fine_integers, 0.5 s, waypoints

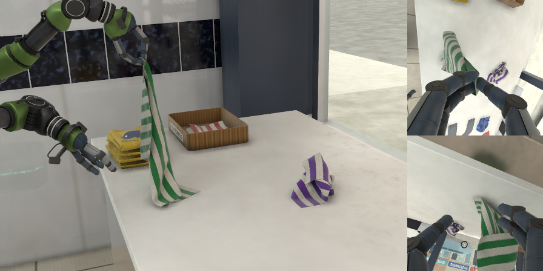R 447 -114 154, 62 -3 -79, -31 91 -27, 69, tips 0 -44 145, 12 43 147, -12 42 146. L 601 19 412, 43 -2 -90, 90 3 43, 0, tips 0 7 146, 12 -4 145, -12 -5 148. Base. Camera 287 -1438 644, 31 90 -30, 94 -34 -5
44665,-11372,15353,-5095,24365,-2117,6927,0,-4381,14542,1151,4266,14654,-1151,4247,14615,60126,1877,41184,19353,19897,4227,0,0,732,14582,1152,-446,14546,-1151,-528,14789,0,0,0

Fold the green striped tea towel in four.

48844,-10297,16520,-7013,23080,651,5457,0,-3643,14495,1152,3708,14606,-1151,3651,14617,60147,1884,41187,19352,19898,4226,0,0,-595,13932,1152,243,14236,-1152,711,14234,-47,73,-1
